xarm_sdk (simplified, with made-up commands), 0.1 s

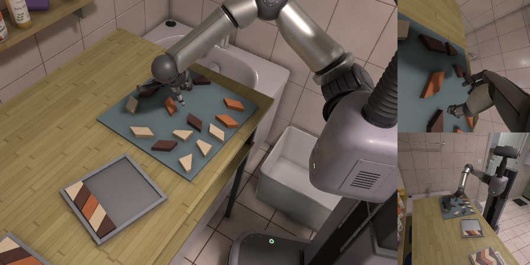R 481 -236 870, -31 -4 -95, 10 -100 1, 34, tips 12 7 105, 12 72 105, 6 37 62, -9 34 55. Base. Camera 350 564 1618, 6 -66 -75, -98 -18 8
arm.set_servo_cartesian([481.4, -236.5, 869.6, 179.5, 18.2, 5.5])
arm.set_gripper_position(361)
arm.move_thumb(12.4, 7.3, 104.8)
arm.move_index(12.2, 71.7, 105.5)
arm.move_middle(5.7, 36.6, 61.7)
arm.move_ring(-8.7, 34.3, 55.1)
base.move(0.0, 0.0, 0.0)

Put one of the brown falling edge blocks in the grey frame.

arm.set_servo_cartesian([466.7, -307.1, 866.6, 179.5, 18.3, -16.0])
arm.set_gripper_position(359)
arm.move_thumb(12.3, 6.9, 104.9)
arm.move_index(12.2, 71.9, 105.5)
arm.move_middle(5.7, 36.4, 61.3)
arm.move_ring(-8.7, 34.3, 55.2)
